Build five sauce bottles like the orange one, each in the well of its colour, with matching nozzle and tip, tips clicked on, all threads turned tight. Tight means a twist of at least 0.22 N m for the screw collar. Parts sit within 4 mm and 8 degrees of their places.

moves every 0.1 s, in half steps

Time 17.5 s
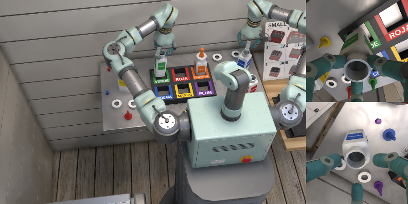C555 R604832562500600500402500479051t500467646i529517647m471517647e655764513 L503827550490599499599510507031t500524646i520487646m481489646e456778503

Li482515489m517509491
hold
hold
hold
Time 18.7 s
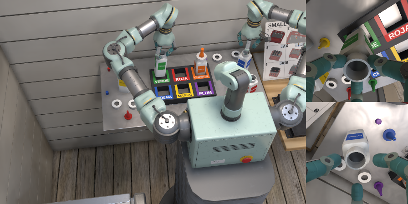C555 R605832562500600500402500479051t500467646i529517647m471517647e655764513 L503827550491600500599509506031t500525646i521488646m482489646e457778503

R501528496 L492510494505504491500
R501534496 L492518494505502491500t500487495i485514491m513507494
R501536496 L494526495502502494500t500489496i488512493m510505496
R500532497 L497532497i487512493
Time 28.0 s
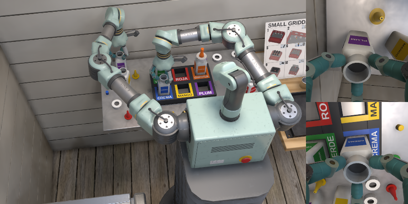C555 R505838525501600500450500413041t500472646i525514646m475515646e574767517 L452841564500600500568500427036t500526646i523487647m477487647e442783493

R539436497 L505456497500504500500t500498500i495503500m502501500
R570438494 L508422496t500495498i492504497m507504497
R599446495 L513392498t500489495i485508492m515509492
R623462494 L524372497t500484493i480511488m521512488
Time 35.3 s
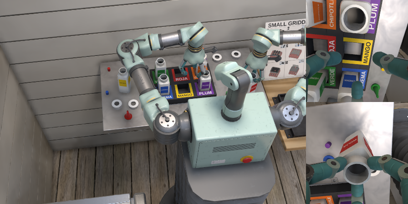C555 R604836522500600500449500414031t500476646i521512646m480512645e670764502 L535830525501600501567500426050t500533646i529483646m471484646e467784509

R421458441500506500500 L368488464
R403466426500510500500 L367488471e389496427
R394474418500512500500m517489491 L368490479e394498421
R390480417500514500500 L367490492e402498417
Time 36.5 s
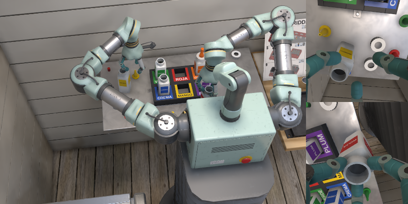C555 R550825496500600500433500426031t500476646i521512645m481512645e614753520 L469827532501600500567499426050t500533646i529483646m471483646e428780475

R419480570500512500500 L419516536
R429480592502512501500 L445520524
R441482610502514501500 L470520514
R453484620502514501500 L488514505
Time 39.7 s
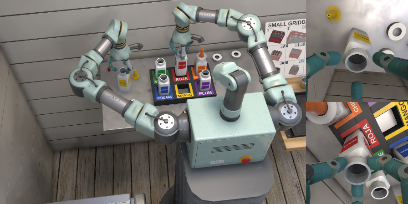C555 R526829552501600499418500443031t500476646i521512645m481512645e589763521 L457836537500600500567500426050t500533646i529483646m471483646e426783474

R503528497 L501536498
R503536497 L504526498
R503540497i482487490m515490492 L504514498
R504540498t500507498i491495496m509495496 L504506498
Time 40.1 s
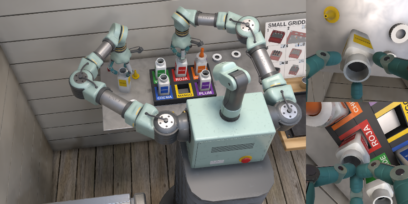C555 R526835552501600499418500443000t500490640i507502638m494502639e589767522 L457841537500600500567500426050t500533646i529483646m471483646e426786474

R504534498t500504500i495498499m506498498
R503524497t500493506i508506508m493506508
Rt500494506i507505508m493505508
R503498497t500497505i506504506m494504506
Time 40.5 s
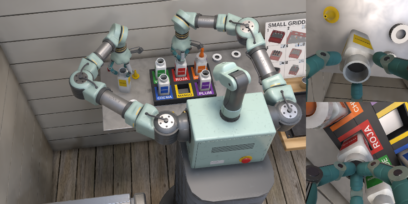C555 R526838552501600499418500443002t500489644i508503643m493503643e589769523 L457841537500600500567500426050t500533646i529483646m471483646e426786474

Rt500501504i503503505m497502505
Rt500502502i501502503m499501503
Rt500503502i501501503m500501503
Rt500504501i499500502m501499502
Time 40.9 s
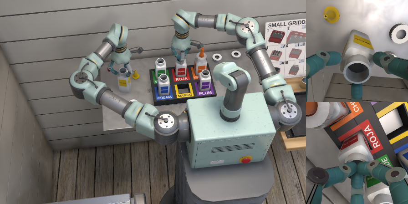C555 R526837552501600499418500443000t500492647i507504645m494504645e589769523 L457841537500600500567500426050t500533646i529483646m471483646e426786474

Rt500498500i504503502m495503501 Lt500499500i498501500m501501500
R503498497t500487499i513508501m485508501 Lt500496500i496502500m504502500
R503490497t500483499i519512501m479511500
R503470497t500480501i522513502m477513502 L501496498500498500500i496502500m504502500
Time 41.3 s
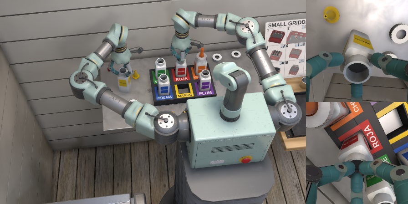C555 R526836552501600499418500443016t500485644i515508644m486508644e589768522 L457841537500600500567500426043t500530646i525485646m475485646e426786474

R504448495t500480503i521513503m477513503 L503496497t500497501i496502500m504502500
R507422495t500489501i510506501m489506501 Lt500497501i496502500m503503500
R510396495502502501500t500500501i498499500m502499500 L503496497500498500500t500496500i496503500m503503500
R521386491502504501500t500504500i493496500m507496500 L503496497t500495500i496503500m504502500
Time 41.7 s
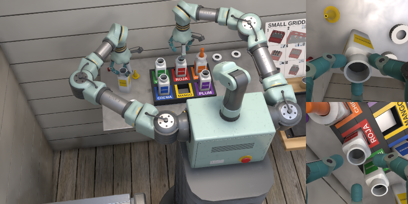C555 R526823552501600499418500443046t500471647i527516646m472516646e589762520 L457841537501600500568500427036t500527647i522487647m477487647e426786474

R532386488502504501500t500505500m507496501 L503496497500498500500t500499500i496503500m500499500
R550404482502504501500 L503482497500500500500t500495498i494503497m506503497
R563424478502504501500m503499500 L504464498500502500500t500489495i487508493m514509493
R582452475500506500500 L507432498t500487494i485509492m516510492
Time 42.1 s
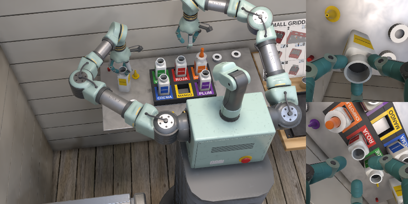C555 R534808550500600500416500446035t500475647i522513646m477513647e596750517 L457838537501600500568499427032t500525646i519488646m479488646e426785474

R597476469500506500500m501500500 L514402496502498501500t500489496i487508494m514509494
R608504466500506500500 L525380495502494501500
R615526464502506501500 L541370492500492500500
R609540474502506501500 L560374488500490500500t500489496
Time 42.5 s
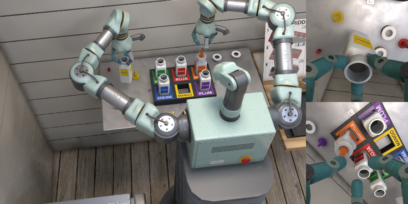C555 R552809545500600501414500449035t500475647i522513646m478513647e615747517 L462818537501600501570500429032t500525646i519488646m479488646e428775475

R597548491502506501500 L580386486499490502500
R572552517 L598406484499490502500t500488495i486508493m514509493
R549554541500504500500 L615426482500490500500m515509493
R521556571500506500500 L626448481500488500500t500487495
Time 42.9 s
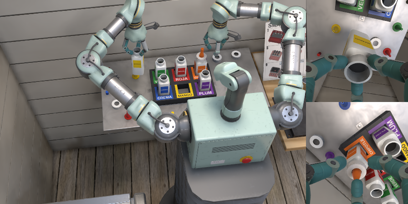C555 R564818548499600502413500451035t500475647i522513646m478513647e628752518 L478803534500600501575500433032t500525646i519488646m479488646e435765480

R500556592503506500500 L633464479500488500500i486509493m516510493e560486562
R486560606503506500500 L637476478498488499500i485509492m516510492e568496568
R480566609504506501500 L639484476498488499500
R478576602504506501500 L639494476498488499500t500486494i484509492m516511492
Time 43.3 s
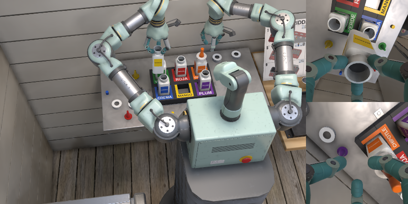C555 R561829566499600502411500454035t500475647i522513646m478513647e621761523 L501799531500600500579500439031t500525646i519489646m479488646e446763491

R481586594504506501500 L637508478500488500500m517511491
R485596576504506501500 L626530478500490500500i484510492
R488604561504506501500 L611554481501490498500t500485494m518511491
R492598540 L587580484501492498500e554574554
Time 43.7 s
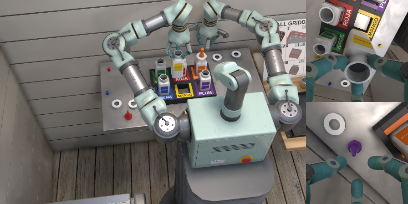C555 R559846580499600504409501458035t500475647i522513646m478513647e609775527 L522805528500600500583500444031t500525646i519489646m479488646e459765502

R495586522503504503500 L563600488501492498500i483511491m519511490
R498562509 L539602491501492498500t500484493m519512490
R500538500502502501500 L521592494
R500516497 L510566495500496500500
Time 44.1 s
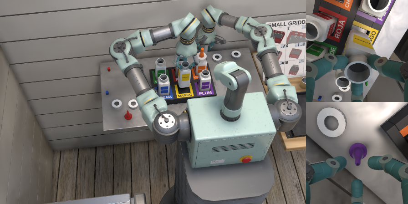C555 R558857582498600504409500459035t500475647i522513646m478513647e607784528 L529822527500600500585500447031t500525646i519489646m479488646e464779507

L504542495
hold
R503498497
L501500498
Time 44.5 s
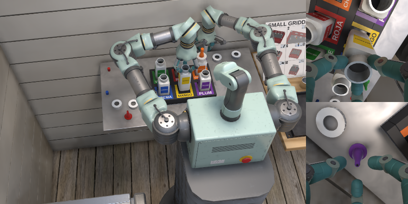C555 R558857582498600505409500459035t500475647i522513646m478513647e606784528 L529826527500600500585500448031t500525646i519489646m479488646e464783508

hold
hold
hold
R501508496 L500500497498502499500
R501522496 L500504497498504499500
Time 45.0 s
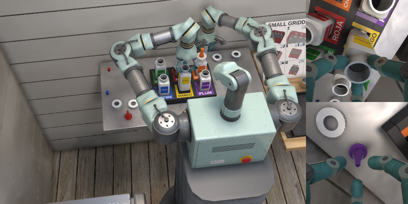C555 R558857582498600505409500459035t500475647i522513646m478513647e606784528 L529827527500600500585500448031t500525646i519489646m479488646e464783508

R501538496 L500512500498504499500
R501548496 L500518500498504499500
R501550496 L500526500
R501544496 L501532498
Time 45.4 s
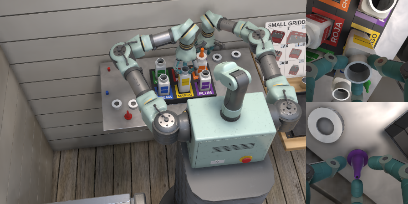C555 R558865582498600505409500459035t500475647i522513646m478513647e606789528 L529830528501600499584499446031t500525646i519489646m479488646e463786508

R501530496 L501538496
R501516496 L501540496e499538502
L500538497
L501532498
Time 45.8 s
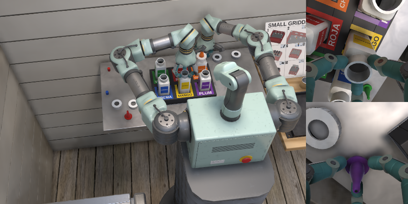C555 R558869582498600505409500459035t500475647i522513646m478513647e605792528 L529837528501600499584499446031t500525646i519489646m479488646e463791508

L501522498
L503512497
L503504497
hold
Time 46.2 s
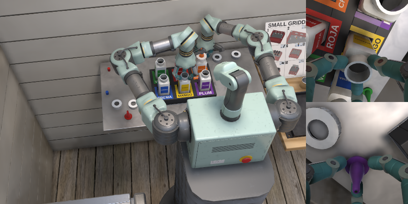C555 R558869582498600505409500459035t500475647i522513646m478513647e605792528 L529840528501600499584499446031t500525646i519489646m479488646e462793508

hold
Rt500505500i497498500m505497500 L500500497t500492497i491506496m510507496
Lt500501500i499500500m501500500
R501498496500498500500t500505500i496498500m505497500 L500500497500498500500t500502500i501499500m499499500
Rt500505500i496498500m505497500 L500496497t500502500i502499500m498499500
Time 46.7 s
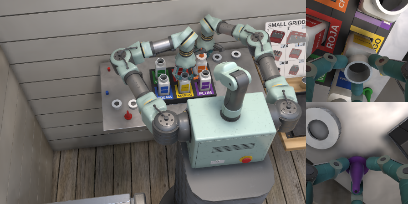C555 R558869582498600505409500459026t500479647i519511646m482510647e605792528 L529840528501600499584499446034t500527646i520488646m478487646e462793508

Rt500505500i496498500m505497500 L500484497t500503500i503498500m497498500
R503494497500498500500t500505500i496498500m505497500 L498468496500502500500t500505500i506496500m495497500
R503482497500500500500t500503499i497498499m504497498 L491452492500500500500i506497500
R505466494t500508496i490494495m512493493 L476446485500496500500
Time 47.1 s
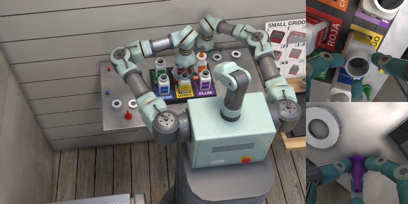C555 R558869582498600504409500458021t500483647i518511647m484509648e605792528 L528836527501600499584499446045t500531646i525485646m474485646e462791507

R517448483t500514492i482489489m519489487 L451452471500492500500
R533438468500502500500t500516491i479488488m522487486 L426462461500490500500
R556432450 L404480450500488500500e413500442
R573432436 L393494443502486501500e405512430
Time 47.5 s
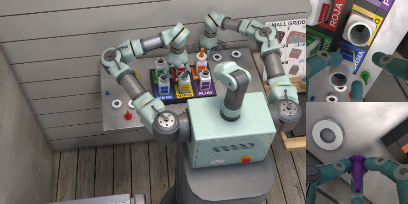C555 R562860578498600505409500459021t500483647i518510647m485509647e614784528 L517829522501600499587498451048t500532646i527484646m473484646e452787501

R586434426 L387508441502484501500
R591440420500500500500 L386516440500482503500
R590440419 L386520440499482502500
R584440417 L387522441499482502500
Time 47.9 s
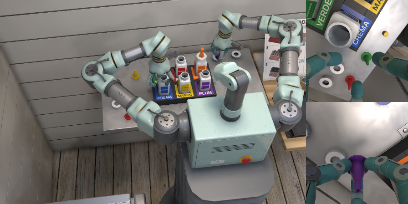C555 R577849566498600505409501459021t500483646i518510647m485509647e635774524 L497832512501600500591499459048t500532646i527484646m473484646e434790485

R563442417 L387524441500482500500
R536442418 L389528442500482500500
R501442419 L392538442499484502500
R470440424 L396550446500484503500
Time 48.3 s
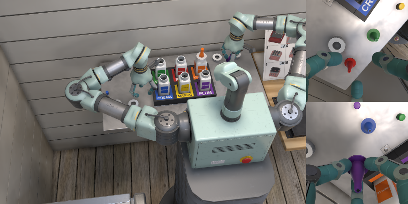C555 R584840552498600505409500459021t500483646i518510647m485509647e647767518 L478837503501600500595499469048t500532646i527484646m473484646e421792464

R437440428 L408566453500486503500
R416444432 L423574461502486501500
R404448434 L448576472500490500500
R400454436 L469568481500492500500
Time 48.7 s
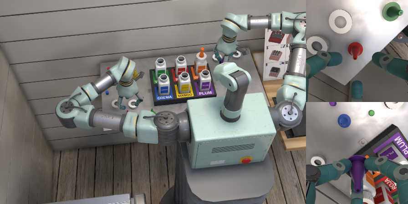C555 R572830540498600505409501459021t500483646i518510647m485509647e640760518 L464849496501600500597499477048t500532646i527484646m473484646e415795445

R406462441 L488548490
R416472447 L497528495502496501500
R436490458 L501512498
R455506470
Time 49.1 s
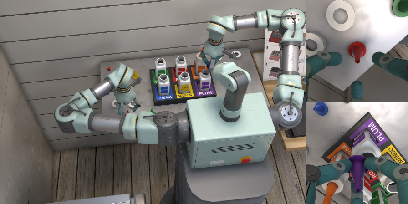C555 R557825532499600505409501459021t500483646i518510647m485509647e627756520 L462856495500600500598500480048t500532646i527484646m473484646e414797443

R476514482
R491516492
hold
hold
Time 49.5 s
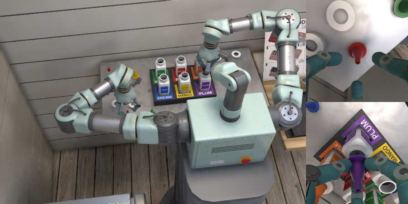C555 R553828530498600505409501459021t500483646i518510647m485509647e624758522 L462857495500600500598500480048t500532646i527484646m473484646e414797443

hold
hold
R501504498499500502500 L503508497t500496500i497502500m504502500
R502510501496500502500 L504522495
R503518503494500500500 L504538495t500496500
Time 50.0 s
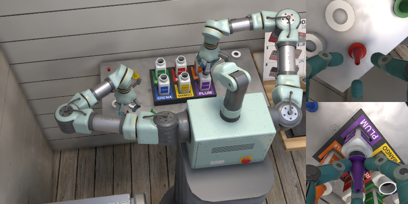C555 R553829530498600504409500459021t500483646i518510647m485509647e624759522 L462858495500600500598500480043t500529646i526485646m475485646e414797443

R503524503494500500500 L503548497t500496500i497502500m503502500
R503524500 L503550497t500499500i498501500
R501522498 L503544497t500493498i492505497m509505497
R503516497 L503530497t500499500i499500500m501501500
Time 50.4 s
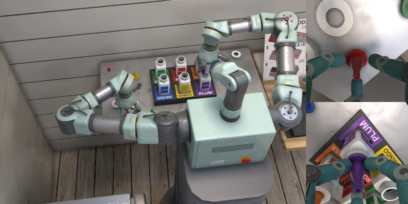C555 R553833530498600501409499459021t500483646i518510647m485509647e624762523 L462867494500600500598500480034t500526646i522487646m479488646e415800443

R503510497 L501516498500500500500t500493498i492504497m508505497
R503504497 Lt500502501i503498502m497499502
Li502499502m497498502
Lm495497502
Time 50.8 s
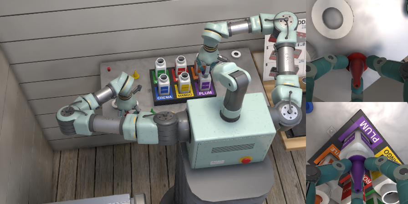C555 R553835530498600501409499459021t500483646i518510647m485509647e624763523 L462869494500600500598500480030t500524646i520488646m480489646e415801443

hold
hold
Rt500513493i482490489m518489488 Lt500496500i496503500m505502500
Rt500499498i495497496m504497495 L503498497500502500500m505502500
R501498498500498500500t500484500i510506499m488507499 Lt500496500i495503500m505503500
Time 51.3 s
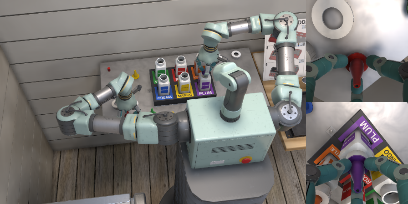C555 R553835530498600501409499459022t500482646i518510647m484509647e624763523 L462869494500600500598500479028t500522646i519489647m481489647e415801443

R501496498t500479501i516510500m482511500 Lt500496501i495502500m505503500
R503482497t500480501i517511501m481512501e498484496 L501496498500502500500t500496501i495502500m504503500
R504466498t500491500i510506500m489507500 L501494498t500495500i495503500m505503500
R507448501i504502500m496502500 L503480500t500494500i495503500m505503500
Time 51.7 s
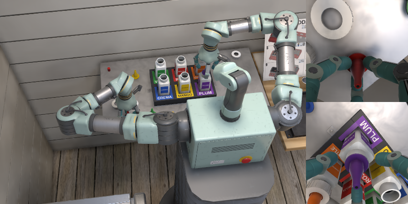C555 R553833530498600501409499458061t500461647i533519646m467519646e624761523 L462869494501600500598499478018t500518647i515491647m485492647e415801443

R515442504 L503460500502498501500t500496498i496503498m504503498
R528452516502498501500 L508426506t500491495i488507492m512507492
R546472529 L513400516t500485492i481511487m519511487
R569498546501494498500 L523388538t500483491i480512486m521511486
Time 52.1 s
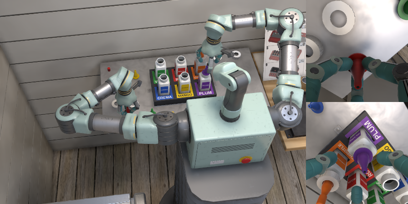C555 R557825533497600502410498457062t500461647i534520646m466519647e627757520 L463859496500600501598500479015t500516647i513492646m487493646e415798444

R587522558501492498500 L533388560i481511488
R595540565501490498500 L542400580t500484492m520511488
R593552566503490500500 L550414595
R581556569503490500500 L555434605
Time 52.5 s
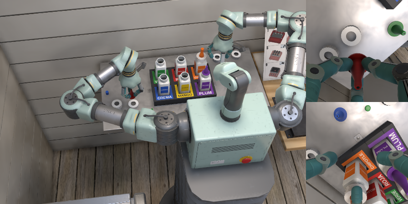C555 R571830544498600502412499453062t500461647i534520646m466519647e639761519 L469842508500600501598500479014t500516646i512492646m487493646e419794459

R564556570503490500500 L559446610
R536558581503490497500 L566456611
R513558593503490497500 L574460608500500500500
R495562601503490497500 L586462599
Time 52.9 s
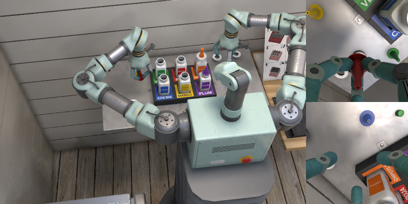C555 R579841557499600503415500447062t500461647i534520646m466519647e640768521 L479834527500600500598500479014t500516646i512492646m487493646e430790479

R490564604504490498500 L596462587
R488568600503492500500 L609462572
R489568593503492500500 L620462560e602478590
R490564573503494500500 L626464549e607482584
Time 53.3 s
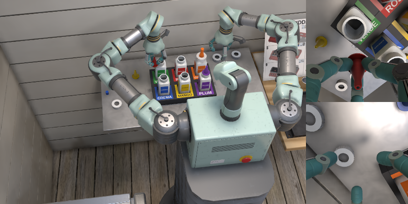C555 R577853575499600503418501443062t500461647i534520646m466519647e628777526 L497828541500600499598500479014t500516646i512492646m487493646e445785496

R493556552 L628468544e611484576
R495538530503496500500 L623476541e607488565
R498524514 L614486536
L590500527
